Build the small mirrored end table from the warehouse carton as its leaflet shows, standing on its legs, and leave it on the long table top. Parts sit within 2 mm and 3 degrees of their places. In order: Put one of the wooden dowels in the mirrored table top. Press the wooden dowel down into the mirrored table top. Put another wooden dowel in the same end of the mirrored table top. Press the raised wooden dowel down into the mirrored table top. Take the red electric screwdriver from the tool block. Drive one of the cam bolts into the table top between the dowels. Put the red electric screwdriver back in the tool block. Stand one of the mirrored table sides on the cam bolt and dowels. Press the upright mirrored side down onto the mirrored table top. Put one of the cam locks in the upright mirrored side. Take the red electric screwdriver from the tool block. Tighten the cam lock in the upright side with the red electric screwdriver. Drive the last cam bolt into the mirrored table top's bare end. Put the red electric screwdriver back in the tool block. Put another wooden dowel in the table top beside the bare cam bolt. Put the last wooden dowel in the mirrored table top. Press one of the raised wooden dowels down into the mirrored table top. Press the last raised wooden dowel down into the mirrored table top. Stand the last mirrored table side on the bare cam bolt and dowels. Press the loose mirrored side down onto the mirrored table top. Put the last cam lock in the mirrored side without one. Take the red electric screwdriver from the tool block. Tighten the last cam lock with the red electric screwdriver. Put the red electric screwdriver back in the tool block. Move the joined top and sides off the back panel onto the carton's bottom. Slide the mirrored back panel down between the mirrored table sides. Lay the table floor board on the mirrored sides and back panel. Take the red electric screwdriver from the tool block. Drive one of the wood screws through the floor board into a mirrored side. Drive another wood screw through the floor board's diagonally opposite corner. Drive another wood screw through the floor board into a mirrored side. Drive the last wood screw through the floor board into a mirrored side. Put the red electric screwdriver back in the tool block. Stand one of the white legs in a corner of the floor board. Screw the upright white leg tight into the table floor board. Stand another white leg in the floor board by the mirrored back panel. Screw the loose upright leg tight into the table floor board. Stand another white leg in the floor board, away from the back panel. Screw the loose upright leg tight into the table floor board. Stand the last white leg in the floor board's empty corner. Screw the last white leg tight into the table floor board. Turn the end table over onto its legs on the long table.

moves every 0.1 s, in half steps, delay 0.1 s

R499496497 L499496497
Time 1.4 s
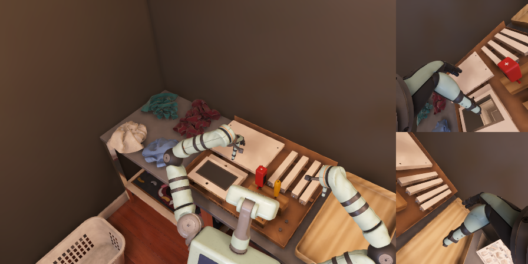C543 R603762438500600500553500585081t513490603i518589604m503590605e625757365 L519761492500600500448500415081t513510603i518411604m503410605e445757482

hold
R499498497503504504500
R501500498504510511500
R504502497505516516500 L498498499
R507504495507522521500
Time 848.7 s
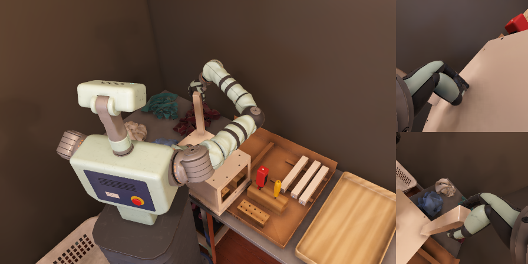C543 R476723546500600500420500560060t513503604i517576605m504576605e531696473 L485780507533591526430542442000t518463567i515463603m505463562e380759488

R500498500
R500498500500498500500
R500498500500486500500
R499498502500472500500
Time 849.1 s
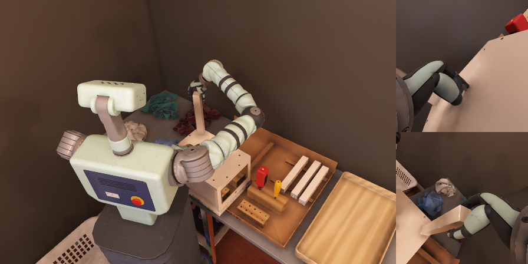C543 R476723546500600500420500560060t513503604i517576605m504576605e531696473 L485780506533591526430542442000t518463567i515462603m505463562e380759488

R497498501500460500500
R498496499501452498500
R498496499501458498500
R497498501500466500500
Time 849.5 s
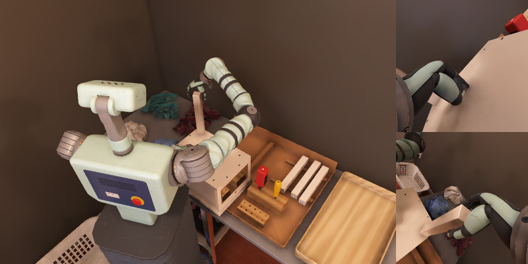C543 R476723546500600501406500535060t513503604i517576605m504576605e527697476 L485780507533591526430542442000t518463567i515463603m505463562e380759488

R498498499500480500500
hold
hold
R500498500t500504500i500497500m500497500
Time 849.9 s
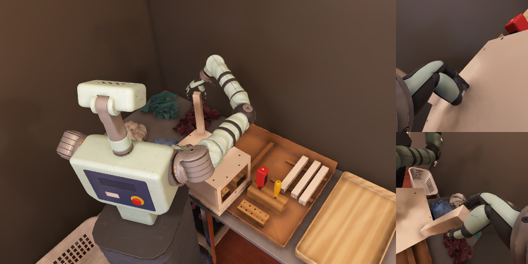C543 R476723546500600501402500519060t513503604i517576605m504576605e524697479 L485780506533591526430542442000t518463567i515463603m505463562e380759488

Rt500507500i500495500m500495500
Rm500495500
Rt500506500i500495500m500495500
Rt500505500i500495500m500495500
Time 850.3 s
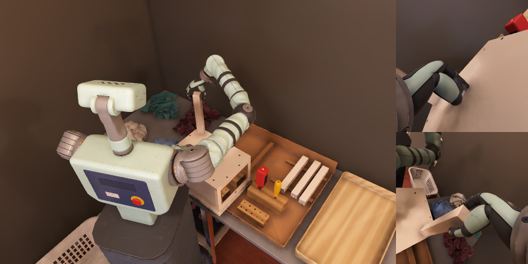C543 R476723546500600501402500519050t513509604i517571605m504571605e524697479 L485780506533591526430542442000t518463567i515463603m505463562e380759488

Ri500495500m500495500
Rt500504500i500495500m500495500
Rt500503500i500495500m500495500
Rt500504500i500495500m500494500
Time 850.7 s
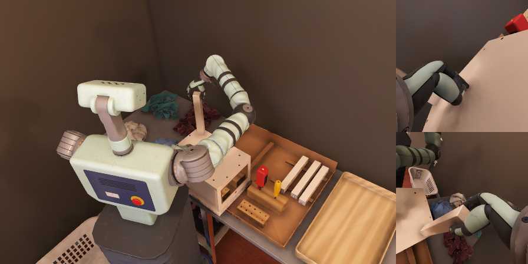C543 R476723546500600501402500519039t513514604i517565605m504565606e524697479 L485780506533591526430542442000t518463567i515463603m505463562e380759488

Rt500504500i500495500m500495500
Ri500495500m500494500
Rt499500500i500497500m500499500
Rt501519495i500487496m500493497 Li502511494
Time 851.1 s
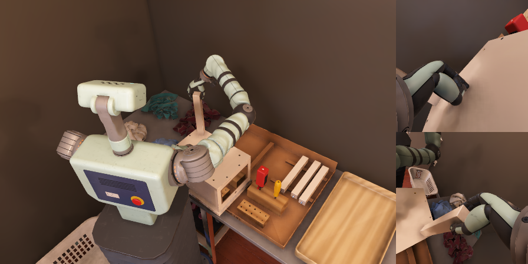C543 R475723546500600501402500519032t513516604i517561606m504560606e524697479 L485780506533591526430542442000t518463567i515462603m505463562e380759488

Rt504539483i500475490m500486494
Rt507550470i499466483m500481491
hold
Rt508549469i497466482m501479491
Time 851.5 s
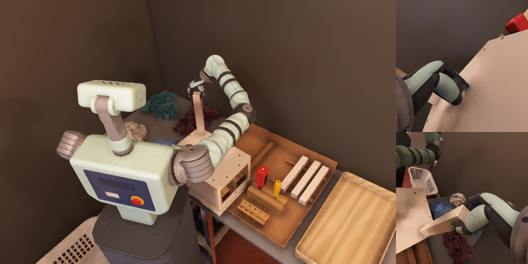C543 R476723546500600501402500519027t513519604i519559605m503559605e524697479 L485780507533591526430542442000t518463567i515462603m505463562e380759488

Ri498465482
hold
R500498500500504500500
R500498500500526500500
R501498498500548500500
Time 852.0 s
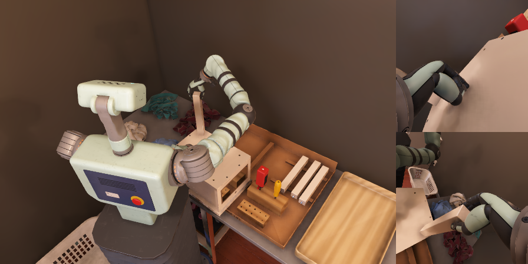C543 R476723546500600500403500523027t513519604i518559605m504559605e525697478 L485780507533591526430542442000t518463567i515462603m505463562e380759488

R501498498500556500500
R500498500500560500500
R500498500500560500500
R501498498502558501500
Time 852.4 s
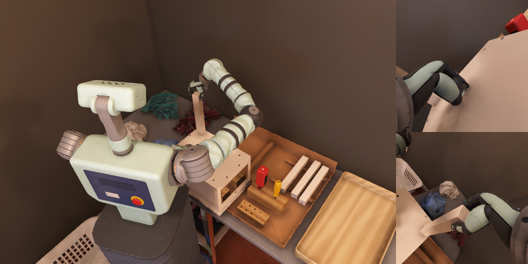C543 R476723546501600500418501557027t512519604i518558605m505559605e530696474 L485780507533591526430542442000t518463567i515462603m505463562e380759488

R500498500502560501500 Li502511495
R502498501500560500500t515549468i498467483 Li502511495
R504496502500560500500 Li502511494
R505496503500558500500t521548468m498476489 Li503512494
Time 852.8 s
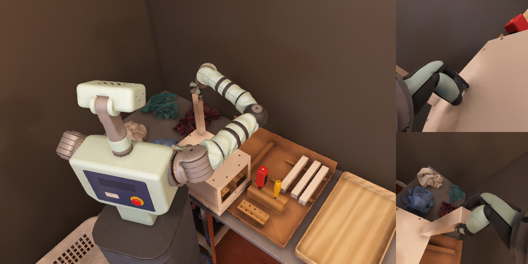C543 R475723545500600500451500587026t502520603i519556605m506561605e534691471 L485780506533591526430542442000t518463567i515462604m505463562e380759488

R507496504500546500500 Li503513493
R503498499500494500500t526548468i498471484m498474489 L502498501500500500500i503514493
hold
R504498500t527549467i498471484 Li502506497
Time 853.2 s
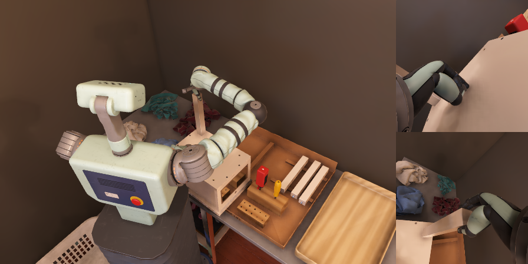C543 R474723546499600501469498595024t498521602i519554604m507561605e534689470 L484780506533591526430542442000t518463567i516467601m505463562e380759488

Li500499501
Ri497470483m493475488 Li499497502
Li499496502
Li499495502
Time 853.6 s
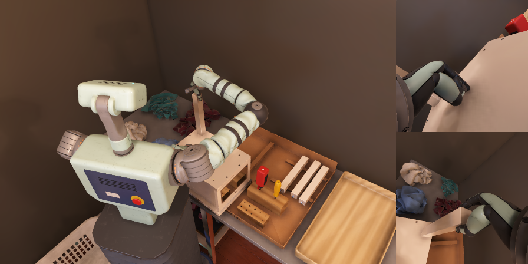C543 R475723546499600501466499594025t501520603i520555605m510560605e534689470 L485780507533591526430542442000t518464568i516468601m505463562e380759488

Li499497501
Rm498475489 Lt500499500i499496501
Li499496501
Rt523545474i498473486m496476489 Li499495501
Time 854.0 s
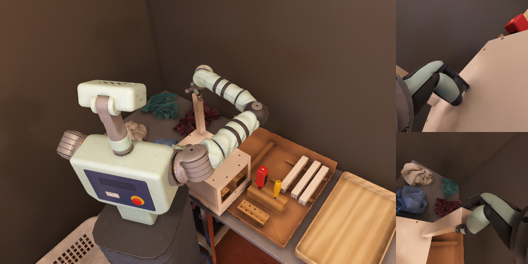C543 R475723546499600501465499594025t501520603i519555604m508561605e534689470 L485780507533591526430542442000t518464568i515464603m505463562e380759488

Rt511522495i498488496m494488496 Li498495501
Rt499500500i499500500m498500500 Li498494501
Rt501499500i501501500m502501500 Li499497501
Rt501499500i500502500m501502500 Li499496501
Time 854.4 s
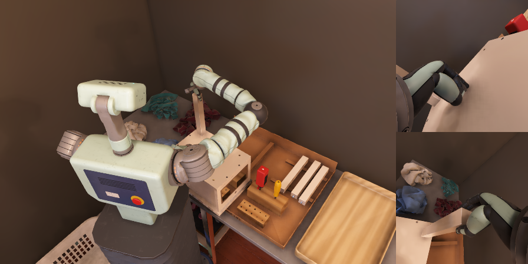C543 R475723546499600501466499594028t499518603i519555605m506562606e534689470 L485780507533591526430542442000t518463568i515461604m505463562e380759488

Rt502499500i500502500m501502500
Rt502496500i500504500m501504500 L499498497i499496501
Rt508490500i499512500m499510499
Rt509487501i499519500m497515499 Li499495501
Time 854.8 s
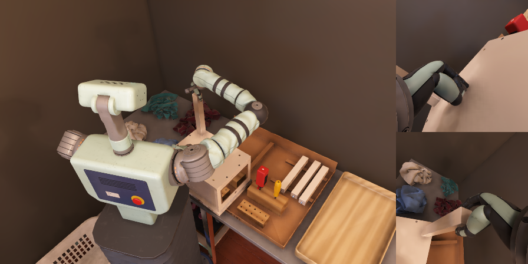C543 R475723546499600500467499594033t500516603i519559605m508565606e534689470 L485780507533591526430542442000t518463568i515461604m505463562e380759488

Rt509489501i499515500
Rt506494501i499506500m497505500 Li498495501
Rm498499500
Rm499496500
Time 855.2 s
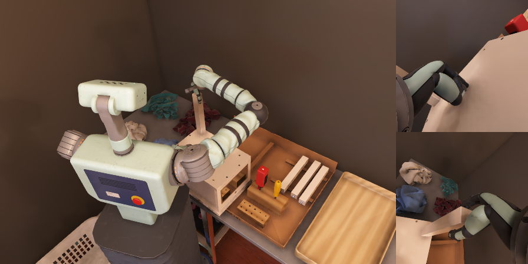C543 R475723546499600501467499594061t510504604i518576605m504579605e534689470 L485780506533591526430542442000t518463567i514460605m505463562e380759488

Rt501501500
hold
R498496499500496500500
R501492498500490500500
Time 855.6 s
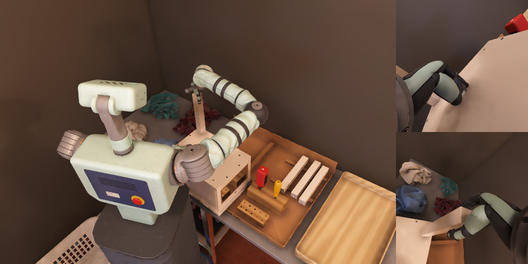C543 R475723546499600500467499594059t512504604i518575605m503575605e534689470 L485780506533591526430542442000t518463568i514459605m505463562e380759488

R503488499499484497500
R503486499499480497500
R501490498498484499500
Li499496501
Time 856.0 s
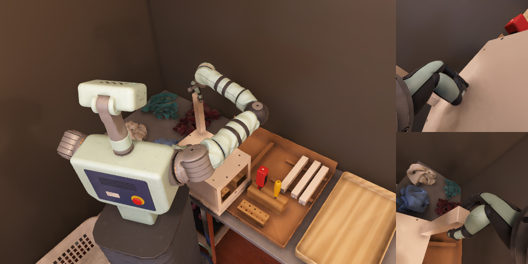C543 R476721546500600500455500590058t512504604i518575605m503575605e534689470 L485780506533591526430542442000t518463568i514459605m505463562e380759488

hold
hold
Li499497501
hold
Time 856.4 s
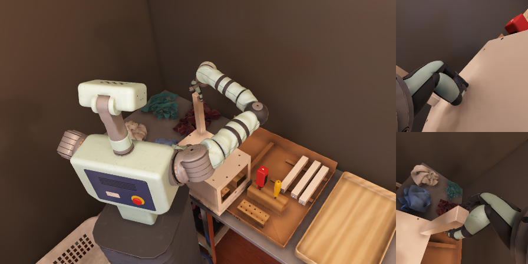C543 R476721546500600499454501589058t512504604i518575605m503575605e534689470 L485780506533591526430542442000t518463568i514458605m505463562e380759488

Li499498500
Li499500500
Li499499500
Li500504499
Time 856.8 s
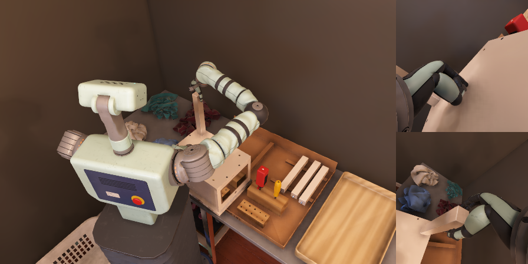C543 R476721546500600499454501589058t512504604i518575605m503575605e534689470 L485780506533591526430542442000t518463568i514456606m505463562e380759488

Li500502500
R496496496 Li500501500
Li500501500
R496496498
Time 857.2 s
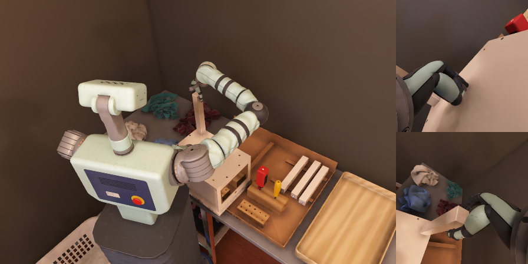C543 R476721546500600499454501589058t512504604i518575605m503575605e534689470 L485780507533591526430542442000t518463568i514458605m505463562e380759488

hold
hold
R496486498 L498490499i500501500
R497474496503498499500 L498480499
R502458496 L496466498
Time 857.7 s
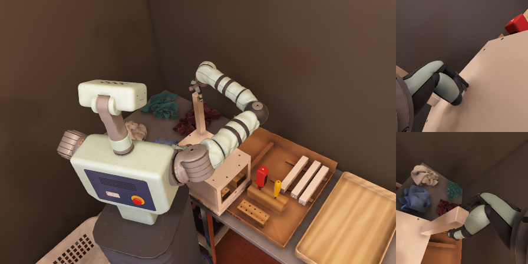C543 R476719546500600500454501589058t512504604i518575605m503575605e534688470 L485779507533591526430542442000t518463568i514460605m505463562e380759488

R505450498501498498500 L496460500501500503500
R504466497 L497472501
R499486497
L498496499
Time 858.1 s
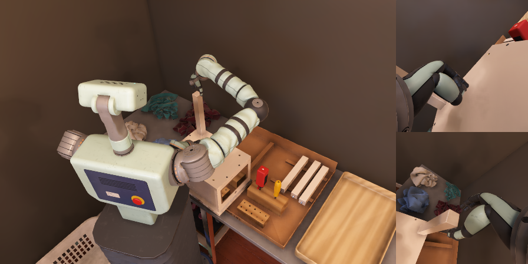C543 R477712546501600500453500588058t512504604i518575605m503575605e534684470 L485773507532591526430541442000t518463568i515460604m505463562e381758488

hold
R501496498500498500500t501505500i500497500m500497500 L496494500499500502500
R525484495504494496500t501506500i500494500m500495500 L488482510498500513500
R556474490507490490500m500495500 L478470522498500526500e515480523
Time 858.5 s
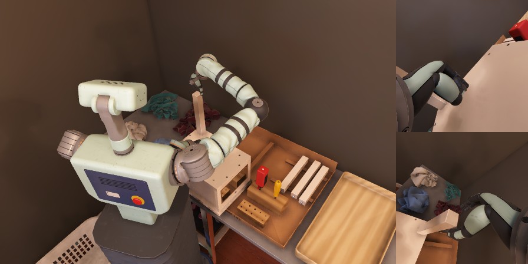C543 R478711546502600501452500588055t513506604i518573605m503573605e535684469 L484773507530592526429539442000t518463568i515460604m505463562e382757489

R584478488509488487500t500507500i500496500m500498500 L463468533498502539500e522474529
R600484487510484485500t501521497i500488499m500494499 L452468543497502552500e525468530
R605488487508484484500t500500501i500499500m500499500 L444466550493502555500e522452551
R605488487508484484500i500502500 L435458555489504553500e510430574
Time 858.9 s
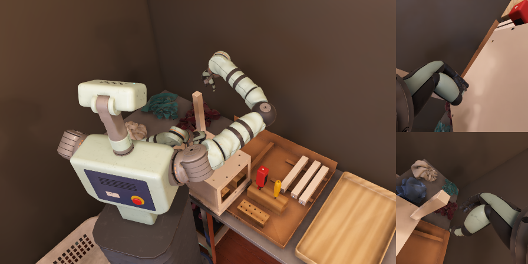C543 R495708544510599508444499583040t513515604i518566605m504569605e540684462 L476767514505597524420518442000t518463568i515460604m505463562e385753494

R605488487511484483500 L428452556485504548500e497414583
R602486488511484483500 L423448556481504542500e484404581
R601488485509484482500 L421446555480504537500e477416564
R601490485509484482500 L422444553479504530500
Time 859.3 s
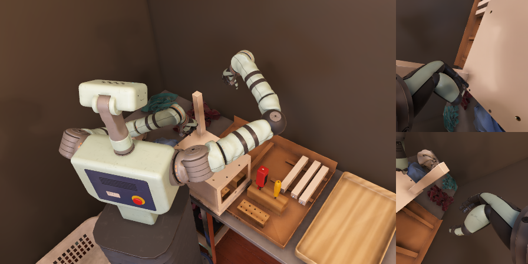C543 R520705542520596517434500575045t513511605i518568605m504569605e546686452 L461758526471595515418483445000t518463568i515460604m505463562e384736511

R600488487509486482500 L421442552480506523500
R593488488510486485500 L421442550478506518500
R568490489508490488500 L419444551479506512500
R542494492504494491500 L419444551479508505500e450460520
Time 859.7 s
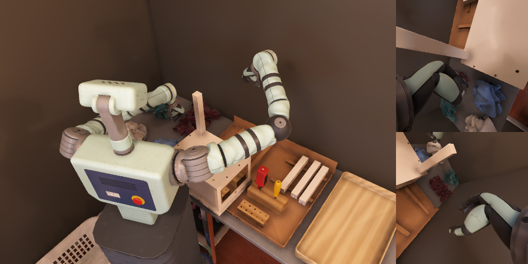C543 R542704540528592527426503567045t513511605i518568605m504569605e549687447 L444746537455589502420461454000t518463568i515460604m505463562e376723520

R518496495 L416444552479510501500e449468513
L417444550482510496500e448468510
L415446549484510492500e448474506
L415446549486512488500
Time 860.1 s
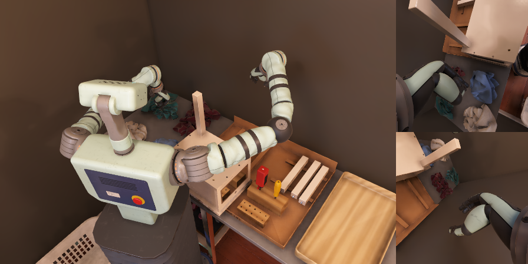C543 R549703539531590530424505565045t513511605i518568605m504569605e550687445 L424733550456589491416455468000t518463568i515460604m505463562e360714523

L418446549487514485500
L418448549491516482500
L414448547495518478500
L414448547498518477500
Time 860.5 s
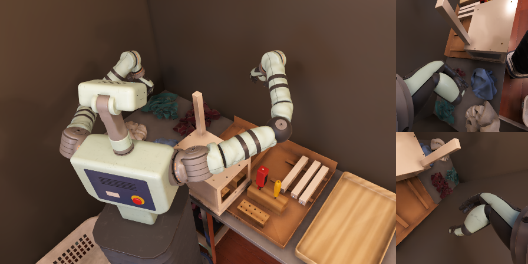C543 R549703539531590529424505565045t513511605i518568605m504569605e550687445 L408723559465593488409463480000t518463568i515460604m505463562e352709523

L414448547502518474500
L413448544504518473500
L417450541507520472500
L424454536509520473500e476466495
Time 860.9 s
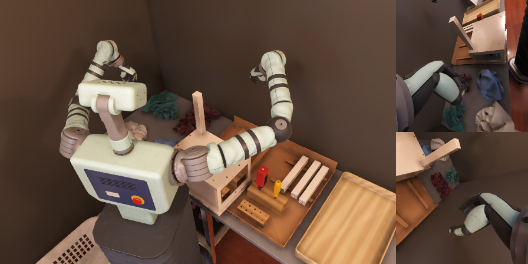C543 R548703539531590529424505565045t513511605i518568605m504569605e550687445 L388711571486599493401485495000t518463568i515460604m505463562e343703522

R499496497 L443464525508514479500
L463476515506508487500
L484486505505504494500
L496494498
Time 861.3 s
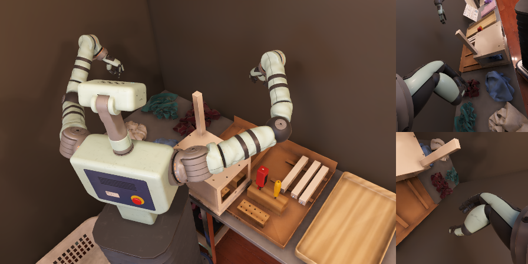C543 R548703539531590529424505565045t513511605i518568605m504569605e550687445 L378705577499600499400499504000t518463568i515460604m505463562e340699521

hold
hold
hold
hold
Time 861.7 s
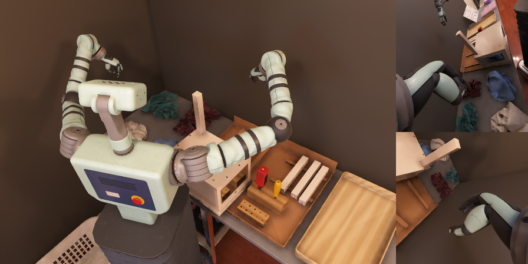C543 R548703539531590529424505565045t513511605i518568605m504569605e550687445 L377704577500600500400500505000t518463568i515460604m505463562e340699521

hold
hold
L500498496
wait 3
B499497500
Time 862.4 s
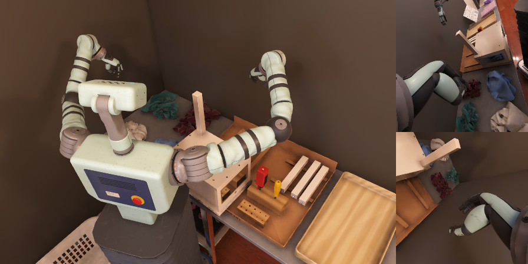C543 R548703539531590529424505565045t513511605i518568605m504569605e550687445 L377705577500600500400500505000t518463568i515460604m505463562e339699521

B495488500
B489476500
B483464500
B479455499
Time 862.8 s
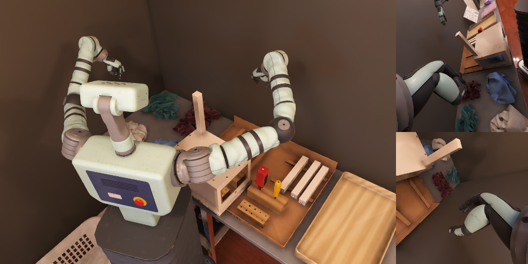C543 R552703536532590529424506565045t513511605i518568605m504569605e554687441 L381706573501600499400501505000t518463568i515460604m505463562e344699517

B477449499
B476445500
B476446500
B477451499
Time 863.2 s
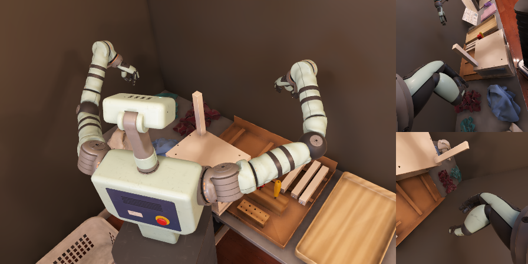C543 R575703516531590530424505565045t513511605i518568605m504569605e573687425 L404704554500600500400500505000t518463568i515460604m505463562e362699502

B481458499
B486468500
B491480500
B496492500
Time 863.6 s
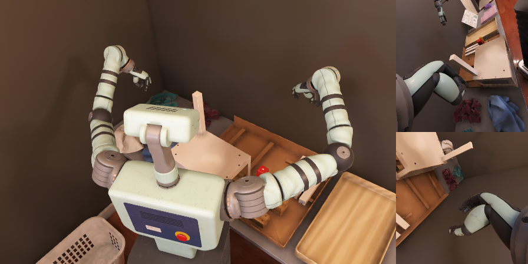C543 R589703505531590530424505565045t513511605i518568605m504569605e587687413 L418704542500600500400500505000t518463568i514460604m505463562e378699489

hold
hold
hold
hold
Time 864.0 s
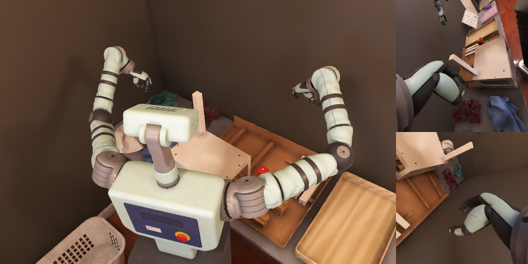C543 R587703506532590529424505565045t513511605i518568605m504569605e589687411 L417705543500600500400500505000t518463568i515460604m505463562e380699487

hold
hold
hold
hold
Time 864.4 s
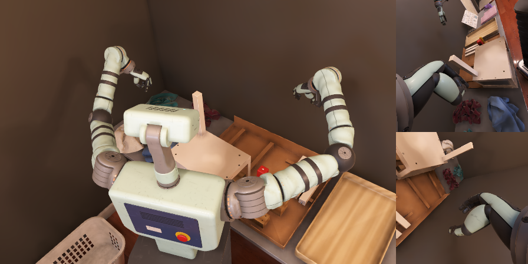C543 R589703504531590529424505565045t513511605i518568605m504569605e589687411 L418704542500600500400500505000t518463568i515460604m505463562e379699487

hold
hold
R499502497 L497502496
R500512496e499520506 L500510496e492504498
